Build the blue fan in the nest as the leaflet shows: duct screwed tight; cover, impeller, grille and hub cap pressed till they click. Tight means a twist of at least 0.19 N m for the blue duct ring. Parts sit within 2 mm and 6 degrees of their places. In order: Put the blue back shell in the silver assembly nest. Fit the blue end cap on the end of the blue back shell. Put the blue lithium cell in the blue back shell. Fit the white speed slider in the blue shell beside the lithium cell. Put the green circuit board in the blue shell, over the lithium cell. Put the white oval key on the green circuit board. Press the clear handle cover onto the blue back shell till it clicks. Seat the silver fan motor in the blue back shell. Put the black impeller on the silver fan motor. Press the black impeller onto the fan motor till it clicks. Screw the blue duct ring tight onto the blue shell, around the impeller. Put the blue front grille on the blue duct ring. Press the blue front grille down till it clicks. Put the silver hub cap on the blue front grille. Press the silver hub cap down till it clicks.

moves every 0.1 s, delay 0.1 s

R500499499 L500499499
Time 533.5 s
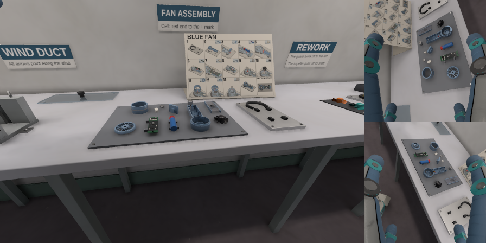C528 R567477288428553544565533568126t500427623i572500623m500572623r428500623e624497213 L445470318568561540551499414126t500573623i573500623m500427623r427500623e367496292 E531529

R500496499 L500496499e504500505
R500488499e502485496 L500488499e511499514
R500480500e503474495 L499480500e515493518
R499476500e503471495 L499476500e515487517
R499476499e502473496 L500476499e514485515
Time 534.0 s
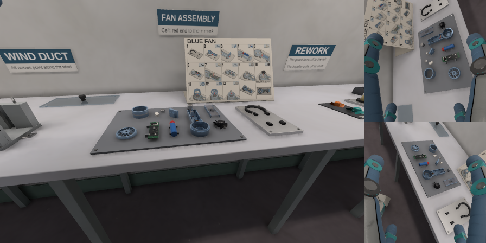C528 R567477288428553544565533568126t500427623i572500623m500572623r428500623e625496212 L445470318568561540551499414126t500573623i573500623m500427623r427500623e371499297 E531529

R500480499e501476496 L500480499e513487513
R500488500e501485496 L500487500e512494511
R500495500 L500495500e509500508
hold
hold
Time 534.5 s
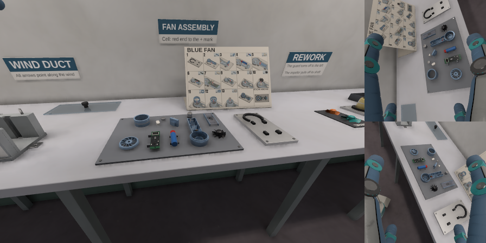C528 R567478288427553544565533568126t500427623i572500623m500572623r428500623e625494211 L445471318568562540551498414126t500573623i573500623m500427623r427500623e377502304 E531529

hold
hold
B498500502
B490500509
B479500521
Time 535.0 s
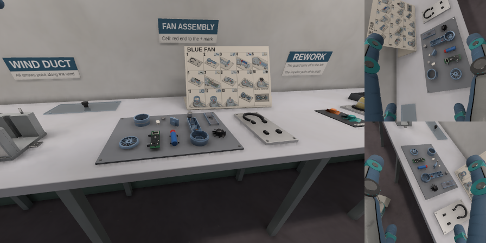C529 R567478288427553543565533568126t500427623i572500623m500572623r428500623e625493210 L445470318568562540551498414126t500573623i573500623m500427623r427500623e377502303 E531529

B468499533
R497497496 B457500544
R498499499 L498498498 B448500554
B442500564
R498498499 L498499498 B437500572
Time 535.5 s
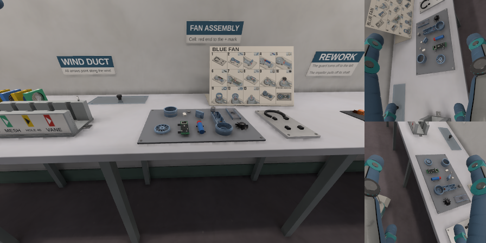C528 R566478288427553544565533568126t500427623i572500623m500572623r428500623e625494211 L445470318568561540551499414126t500573623i573500623m500427623r427500623e377502304 E531529

B434500578
B434500585
R500499500 B437500586
B441501584
B447501578
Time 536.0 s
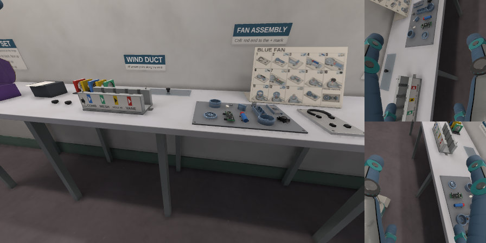C528 R566478288428553544565533568126t500427623i572500623m500572623r428500623e625494211 L445470318568561540551499414126t500573623i573500623m500427623r427500623e378502304 E531529

B455501570
B464502561
L501499502 B475503547
R502499500 B488503534
B501503524
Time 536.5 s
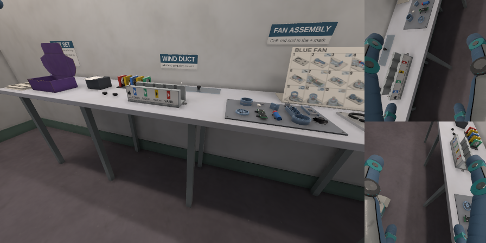C528 R566477288428553544565533568126t500427623i572500623m500572623r428500623e625494212 L445470318568561540551499414126t500573623i573500623m500427623r427500623e378502305 E531529

L502500503 B512503516
R502500501 B524503512
B536503511
B545503511
B553502518
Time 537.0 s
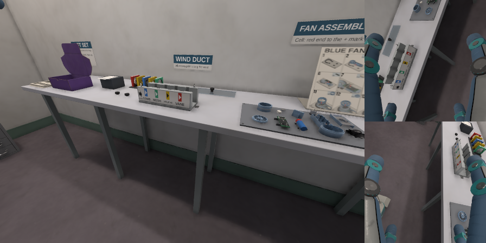C528 R567478288428553544565533568126t500427623i572500623m500572623r428500623e624494208 L445470318568561540551499414126t500573623i573500623m500427623r427500623e377502303 E531529

B559503523
B564503526
B566503527
L500499500 B567504527
R499499500 B565504526
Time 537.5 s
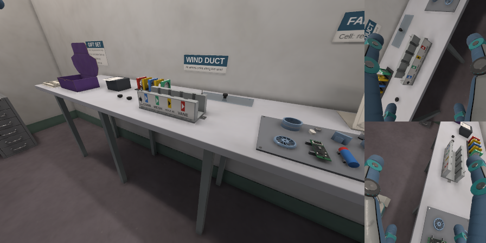C528 R567478288428553544565533568126t500427623i572500623m500572623r428500623e625493211 L445470318568561540551499414126t500573623i573500623m500427623r427500623e377502304 E531529

B561505520
B556505516
R499498497 B549505510
B539506502
R499498497 L499498498 B529506497
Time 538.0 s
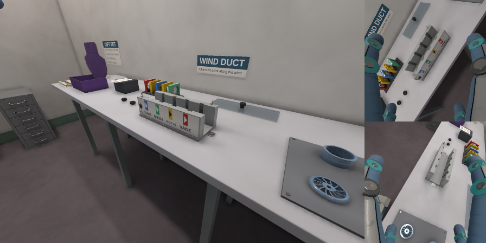C529 R567478288427553543565533568126t500427623i572500623m500572623r428500623e625493210 L445470318568562540551498414126t500573623i573500623m500427623r427500623e377502303 E531529

B518507489
hold
hold
hold
hold
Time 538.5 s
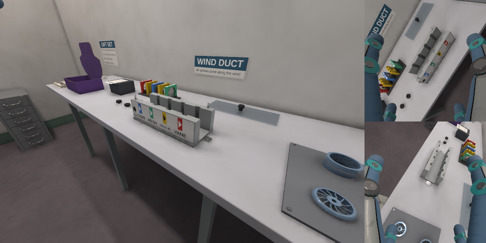C528 R567478288428553544565533568126t500427623i572500623m500572623r428500623e625493211 L445470318568561540551499414126t500573623i573500623m500427623r427500623e377502304 E531529

hold
hold
hold
hold
hold
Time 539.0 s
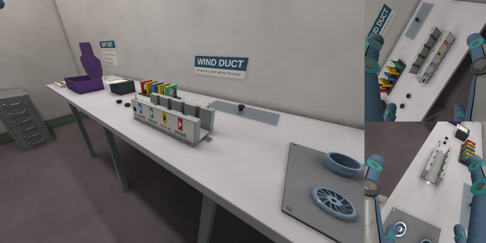C528 R567478288428553544565533568126t500427623i572500623m500572623r428500623e625493211 L445470318568561540551499414126t500573623i573500623m500427623r427500623e377502304 E531529

B500500500
E492500
E470501
E439503
E405504
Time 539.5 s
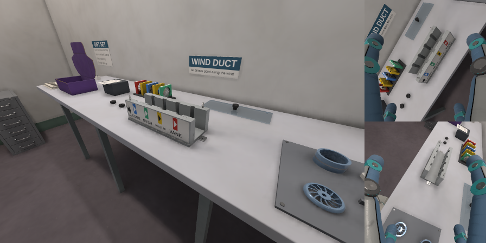C529 R560478294423553536558533575126t500427623i572500623m500572623r428500623e626493224 L436470312564561547560499420126t500573623i573500623m500427623r427500623e370502291 E525529

E377505
E358506
E351506
E355506
E371505
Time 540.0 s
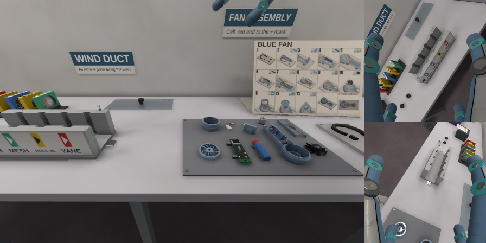C530 R502477319419553476494533594126t500427623i572500623m500572623r428500623e598493309 L397469250517561577598499479126t500573623i573500623m500427623r427500623e361501191 E484531

E397504
E432503
hold
hold
hold
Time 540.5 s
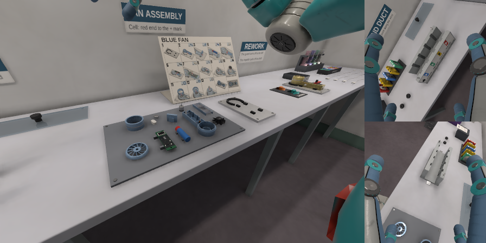C531 R469477313433553448460533586126t500427623i572500623m500572623r428500623e562492340 L396469211488561578599499517126t500573623i573500623m500427623r427500623e385501143 E462531

hold
hold
hold
hold
Ri502500499r498500499
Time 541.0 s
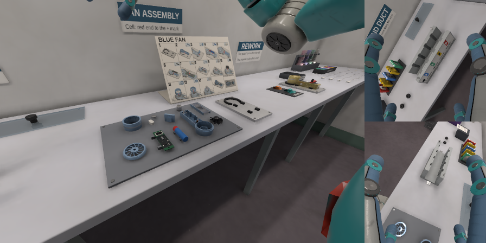C531 R468477313433553448460533585126t500427623i572500623m500572623r428500623e561492340 L396469211487561578599499517126t500573623i573500623m500427623r427500623e385501142 E462532

Ri509500496r491500496
Ri512500494r488500494
Ri520500488r480500488
hold
Ri513500490r487500490
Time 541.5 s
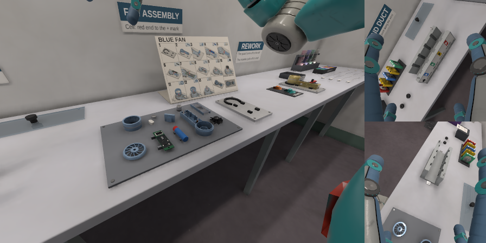C531 R468477313433553448460533585126t500427623i590500614m500572623r410500614e561492340 L396469211487561578599499517126t500573623i573500623m500427623r427500623e385501142 E462532

Ri506500495r494500495
hold
Ri503500497r497500497
Ri501500499r499500499
R499499501500501501500i501500499r499500499
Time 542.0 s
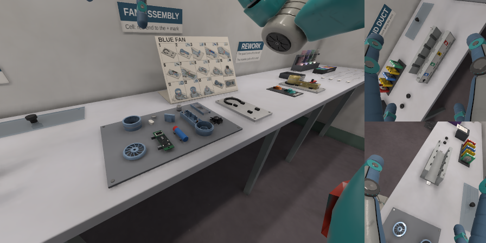C531 R468477313433553448460533585126t500427623i595500609m500572623r405500609e561492340 L396469211487561578599499517126t500573623i573500623m500427623r427500623e385501142 E462532

R497499503501503501500i502500498r498500498
R495499506502505502500i502500498r498500498
R494498509503507503500
R492498512503508504500
R491498515504510505500
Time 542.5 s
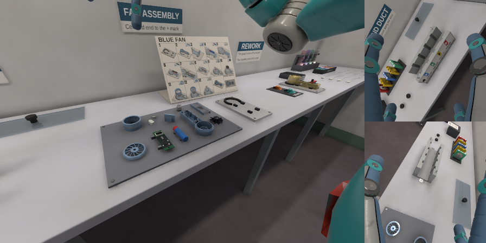C531 R465476318426552457467528590126t500427623i595500610m500572623r405500610e562492340 L396469211487561578599499517126t500573623i573500623m500427623r427500623e385501142 E462532

R490497517505511506500
R489495519506513507500
R489492521506514509500
R490489523507514511500e508499500
R491486525509514512500e509498500
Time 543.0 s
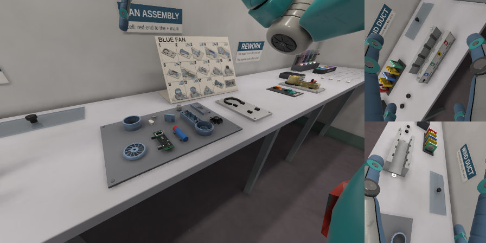C531 R459473329412543481486515598126t500427623i595500610m500572623r405500610e565492340 L396469211487562578599499517126t500573623i573500623m500427623r427500623e385501142 E462532

R492484525510514514500e509498500
R494480524511513515500e507501499
R497477522513512516500e509500499
R499472519514511518500e510499499
R502470514515509519500e510499499
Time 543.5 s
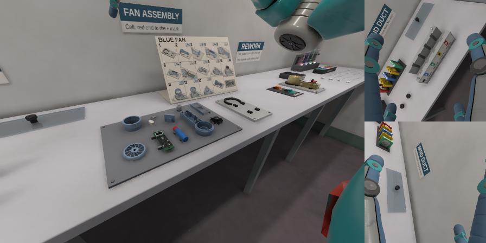C531 R456462342402517510509492599126t500427623i595500610m500572623r405500610e570492340 L396469211487561578599499517126t500573623i573500623m500427623r427500623e385501142 E462532

R505467509517507520500e510500499
R508466502519504520500e511500499
R510467493521501519500e510500498
R511469485522499518500e510499498
R512472477524496517500e509499498
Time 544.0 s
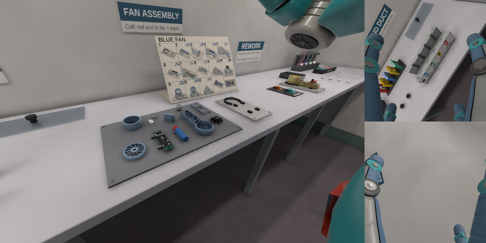C531 R460444342404477514522463590126t500427623i595500610m500572623r405500610e575491339 L396469211487561578599499517126t500573623i573500623m500427623r427500623e385501142 E462532

R514479469525493515500e511499498
R514485462527491512500e510499498
R514494456528489509500e511498498
R515504452529487506500e512496498
R515515451530486503500e513496498
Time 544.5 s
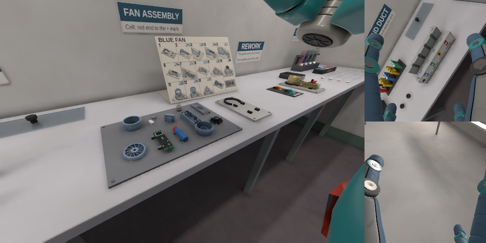C531 R468439320411460480518427566126t500427623i595500610m500572623r405500610e581489338 L396469211487562578599499517126t500573623i573500623m500427623r427500623e385501142 E462532

R514525452530485499500e511497498
R514534455530486495500e510498497
R514544461531487491500e510498497
R515551468531489489500e510496497
R516556476531490487500e509496497
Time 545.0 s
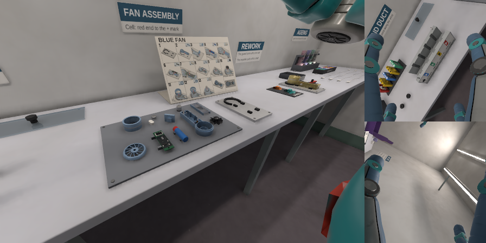C531 R475461297418492444497402519126t500427623i595500610m500572623r405500610e587488336 L396469211487561578599499517126t500573623i573500623m500427623r427500623e385501142 E462532

R517559485530492484500e508496497
R518560495530495482500e510494498
R519559504529497482500e510494498
R520555512528500482500e508495497
R520551520527502481500e508496498
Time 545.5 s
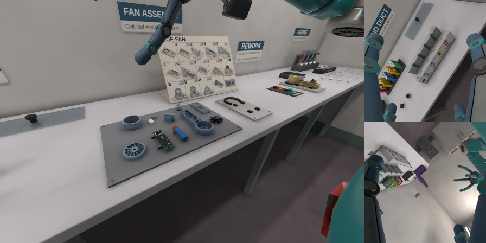C531 R485494296429548448466412466126t500427623i595500610m500572623r405500610e592485335 L396469211487562578599499517126t500573623i573500623m500427623r427500623e385500142 E462532

R521546525526504482500e508494498
R522539529525506483500e507496497
R522532532524507484500e506496498
R522526534523508486500e506496498
R522520534522509487500e506497498
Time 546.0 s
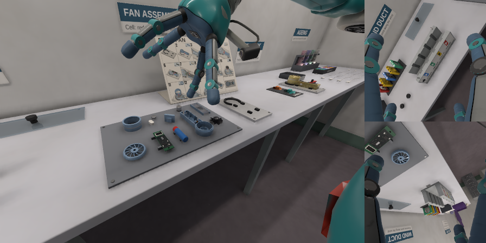C531 R497515313446583485438449440126t500427623i595500610m500572623r405500610e596483333 L396469211487562578599499517126t500573623i573500623m500427623r427500623e385501142 E462532

R521514533520510489500e506496498
R520509532519510491500e505496498
R519505529517510492500e504498498
R517502526515509493500e503499498
R516500523514508494500e502499498
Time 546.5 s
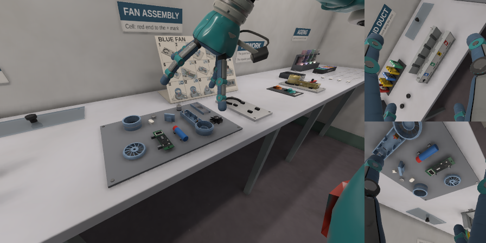C531 R508521330462590523421482441126t500427623i595500610m500572623r405500610e599482332 L396469211487561578599499517126t500573623i573500623m500427623r427500623e385501142 E462532

R514498520512508495500
R512497516510507496500
R509496513508505497500
R507496510506504498500
R505497506505503499500
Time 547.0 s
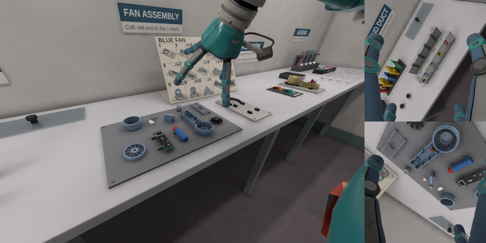C531 R514520339472586542414497449126t500427623i595500610m500572623r405500610e600481331 L396470211487561578599499517126t500573623i573500623m500427623r427500623e385501142 E462532

R503498503
R502499501501501500500
hold
hold
hold
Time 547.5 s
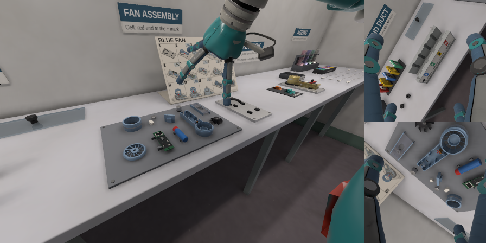C531 R515520340473585545413498451126t500427623i595500610m500572623r405500610e600481331 L396470211487561578599499517126t500573623i573500623m500427623r427500623e385501142 E462532

hold
hold
R500498499e499508500
Re499509500
hold
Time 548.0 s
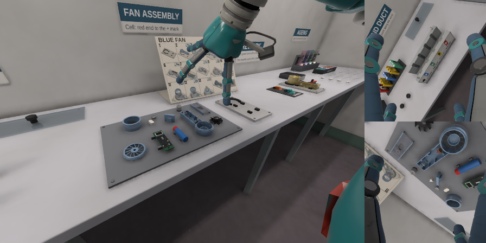C531 R515519340473585545413498451126t500427623i595500610m500572623r405500610e600482331 L396469211487562578599499517126t500573623i573500623m500427623r427500623e385501142 E462532

hold
hold
R500502501495500497500t500509500i502500498m500492500r498500498
R499505502490500494500t500512500m500488500
R497508505482500489500t500512500m500489500
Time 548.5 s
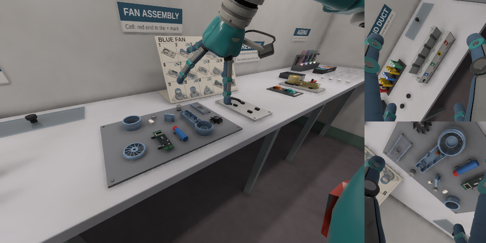C531 R515520340475588540413498451123t500432624i595500610m500569624r405500610e599482332 L396469211487561578599499517126t500573623i573500623m500427623r427500623e385500142 E462532

R496510507476500485500t500509499m500490499
R494517509475500484500t500507500i502500498m500490500r498500498
R493527510478500486500t500505500m500489500
R495539509486500492500t500505500m500488500
R497546507495500497500t500506500m500489500
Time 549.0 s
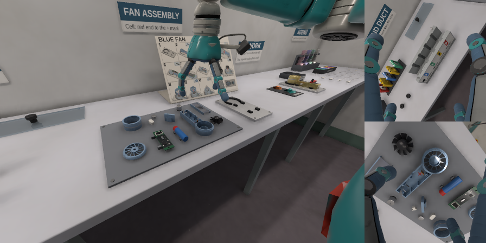C531 R513534344499600500413499451091t500446623i594500611m500550623r406500611e585490337 L396469211487562578598499517126t500573623i573500623m500427623r427500623e385500142 E462532

R499540504t500507500m500489500
R499527501500500500500t500508500m500488500
R500512500t500508500m500488500
Rt500508500m500488500
Rt500509500m500494500
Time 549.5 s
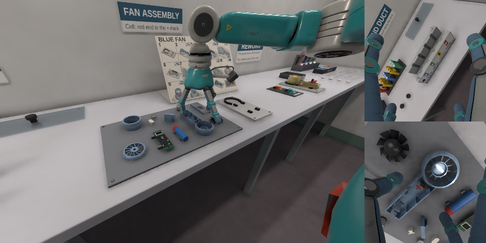C531 R512547345500600499413500451064t500457623i594500611m500534624r406500611e584496335 L396469211487561578599499517126t500573623i573500623m500427623r427500623e385500142 E462532

Rt500512500m500494500
Rt500512500
Rt500507498i502500498m500487496r498500498
Rt500503500m500499500
Rt500502500i503500497m500501500r497500497
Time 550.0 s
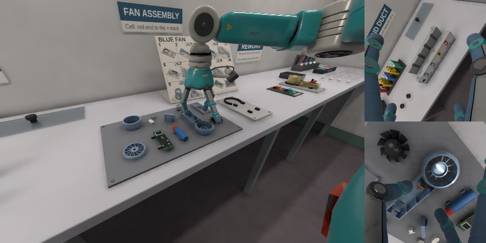C531 R512546345500600499413500451040t500470622i594500611m500524622r406500611e584496335 L396469211487561578599499517126t500573623i573500623m500427623r427500623e385500142 E462532

hold
hold
Ri502500498r498500498
R500500500
R501505501501499500500
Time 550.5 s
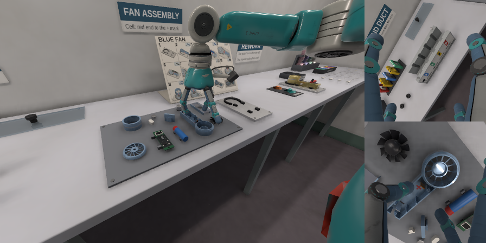C531 R512547345500600499413500451043t500471623i593500611m500528623r407500611e584496335 L396469211487561578599499517126t500573623i573500623m500427623r427500623e385500142 E462532

R502510502501498500500
R501515502i502500498r498500498
R500518501
R500515500
R501510500i502500498r498500498
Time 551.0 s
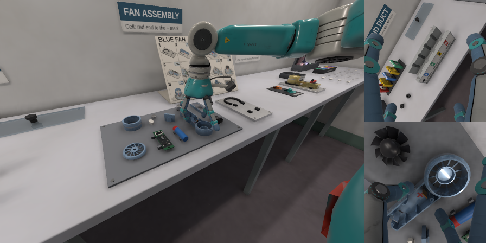C531 R513554346500600500414500449043t500471623i592500612m500528623r408500612e584499334 L396469211487561578599499517126t500573623i573500623m500427623r427500623e385500142 E462532

Ri504500496
Rr496500496
R500499499
hold
Rt500504500m500496500
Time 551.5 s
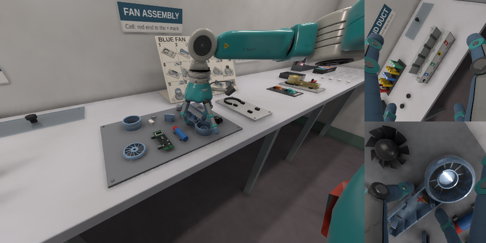C531 R513556346500600500414500450043t500471623i592500612m500528623r408500612e584500334 L396469211487561578599499517126t500573623i573500623m500427623r427500623e385500142 E462532

Rt500505500m500495500
hold
Rt500505500m500495500
Rt500505500m500495500
Rt500505500m500495500
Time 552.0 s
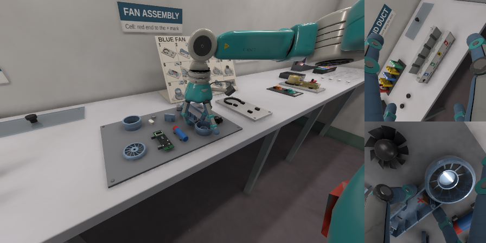C531 R513556346500600500414500450032t500478623i592500612m500523623r408500612e584500334 L396469211487561578599499517126t500573623i573500623m500427623r427500623e385500142 E462532

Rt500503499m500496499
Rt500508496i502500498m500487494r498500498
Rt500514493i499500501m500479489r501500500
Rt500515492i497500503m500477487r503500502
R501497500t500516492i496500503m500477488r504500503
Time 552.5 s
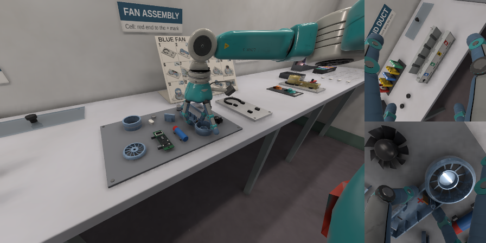C531 R513556346500600500414500450028t500479623i590500614m500521623r411500615e584500334 L396469211487561578599499517126t500573623i573500623m500427623r427500623e385500142 E462532

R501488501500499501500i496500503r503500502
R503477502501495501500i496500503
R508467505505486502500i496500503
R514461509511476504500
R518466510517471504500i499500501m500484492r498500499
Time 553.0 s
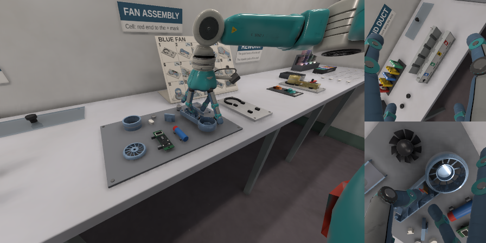C531 R516543348496600508425502433000t500492617i585500618m500504614r417500619e590492334 L396469211487562578599498517126t500573623i573500623m500427623r427500623e385500142 E462532

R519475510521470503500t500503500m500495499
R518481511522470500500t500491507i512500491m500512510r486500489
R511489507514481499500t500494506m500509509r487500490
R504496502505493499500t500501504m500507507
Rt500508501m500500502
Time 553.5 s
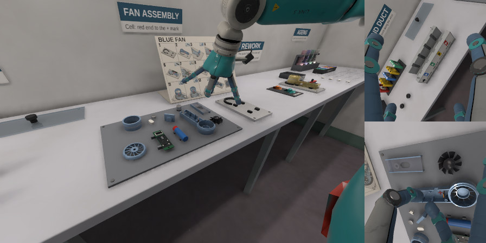C531 R522535353487594532457523413010t500487623i594500610m500511623r406500611e602482330 L396469211487561578599499517126t500573623i573500623m500427623r427500623e385500142 E462532

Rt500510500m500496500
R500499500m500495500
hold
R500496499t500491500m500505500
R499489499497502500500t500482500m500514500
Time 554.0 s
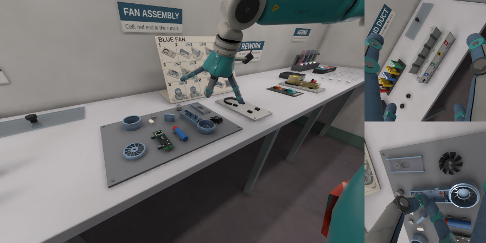C531 R522535353487594532457524413000t500495623i596500609m500508623r404500609e602482330 L396469211487561578599499517126t500573623i573500623m500427623r427500623e385500142 E462532

R497484499491505498500t500476500m500521500
R495485499482509494500t500482500
R490491496477514493500
R484501492482524496500
R482515488490530499500
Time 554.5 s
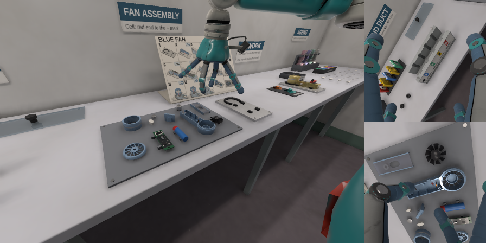C531 R518531351498600505438503422043t500472623i596500609m500528623r404500609e591484336 L396469211487562578599499517126t500573623i573500623m500427623r427500623e385500142 E462532

R485534489495526499500
R490545493496519499500
R495539497498510500500
R499525499500504500500
R500511499
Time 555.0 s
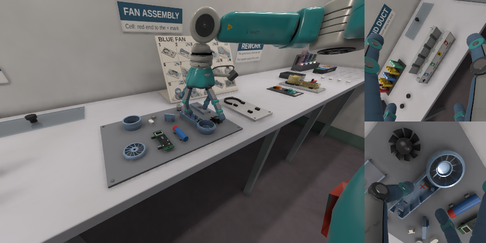C531 R513549347500600499417499444044t500471623i596500609m500529623r404500609e585495335 L396469211487562578599499517126t500573623i573500623m500427623r427500623e385500142 E462532

hold
hold
R501507499500499500500
R501514499500498500500
R500514499
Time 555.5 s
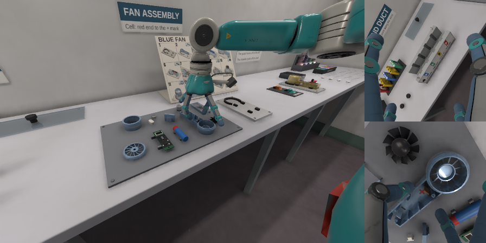C531 R513553347500600500418500443044t500471623i596500609m500529623r404500609e585497335 L396469211487561578599499517126t500573623i573500623m500427623r427500623e385500142 E462532

R500509500
hold
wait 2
Rt500505500m500494500
hold
Rt500505500
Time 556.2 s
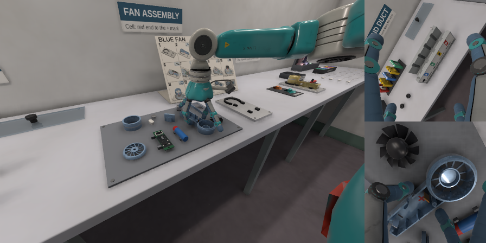C531 R513556347500600499418500442040t500473623i596500609m500527624r404500609e585498334 L396469211487561578599499517126t500573623i573500623m500427623r427500623e385500142 E462532

Rt500505500m500494500
Rt500505500m500494500
Rt500503500m500494500
Rt500505497i499500501m500491496r501500500
Rt500511494i496500504m500483491r503500503
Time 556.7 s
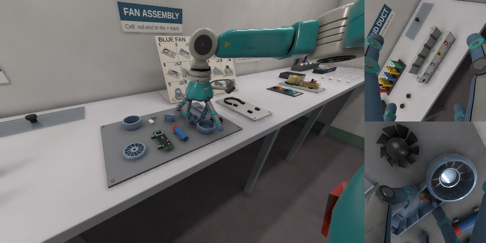C531 R513556347500600500418500442031t500478624i596500609m500522624r404500609e585498334 L396469211487561578599499517126t500573623i573500623m500427623r427500623e385500142 E462532

Rt500517491i495500504m500476486r505500505
Ri495500504m500478488r505500504
R501494500501499500500i493500505m500478488r505500504
R501484500501498500500i495500503r506500505
R505472503503492501500
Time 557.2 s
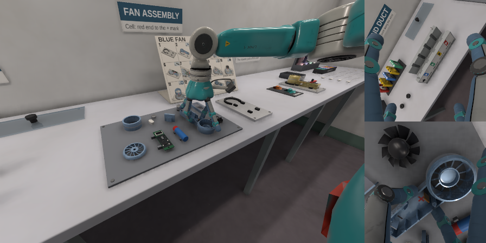C531 R514553348500600500419500441028t500478623i585500617m500520623r413500616e585497334 L396469211487561578599499517126t500573623i573500623m500427623r427500623e385500142 E462532

R511462507508481503500
R516462509514474504500
R518470509519471504500i503500498r501500501
R519478510521470502500
R519482511522470499500
